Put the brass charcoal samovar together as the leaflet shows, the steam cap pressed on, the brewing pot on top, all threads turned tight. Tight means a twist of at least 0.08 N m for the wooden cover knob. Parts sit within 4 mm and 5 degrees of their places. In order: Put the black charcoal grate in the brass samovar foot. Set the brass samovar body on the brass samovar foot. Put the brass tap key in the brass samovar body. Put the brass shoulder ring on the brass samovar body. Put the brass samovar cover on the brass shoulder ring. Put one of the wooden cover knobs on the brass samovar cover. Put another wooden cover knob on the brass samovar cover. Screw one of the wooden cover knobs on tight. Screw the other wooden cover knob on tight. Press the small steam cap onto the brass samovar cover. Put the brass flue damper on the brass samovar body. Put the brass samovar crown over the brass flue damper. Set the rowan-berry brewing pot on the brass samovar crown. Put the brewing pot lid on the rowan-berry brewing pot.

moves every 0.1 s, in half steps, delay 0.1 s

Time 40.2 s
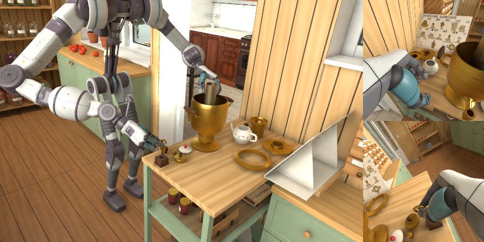C526 R484652506577556530530511405000t521547653i525563654m509554581e323600535 L543629599490587452402500519038t521471653i534413654m509413654e525603744

R540460581500492500500e519516500
R544464590500492500500e527522502
R544464590500492500500t503513496m500501499
R545462591500492500500
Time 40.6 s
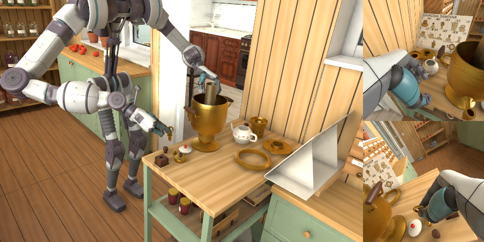C526 R493643524575556534535510407000t521547653i525563654m509555580e328605536 L543629599490587452402500518038t521471653i534413654m509413654e525603744

R542464592500490500500
R544464593500490500500e541530509
R545462588500492500500e549530509
R544464590502492501500e552534511
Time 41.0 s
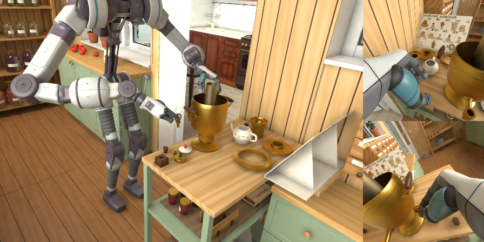C526 R502636543573556538540510409000t521547653i525563654m509556579e337612539 L543629599491587452402500518038t521471653i534413654m509413654e525603744

R542466592502490501500e556538516
R545462591501490498500e560538518
R545462588501492498500e564536518
R539472582500492500500e560534520
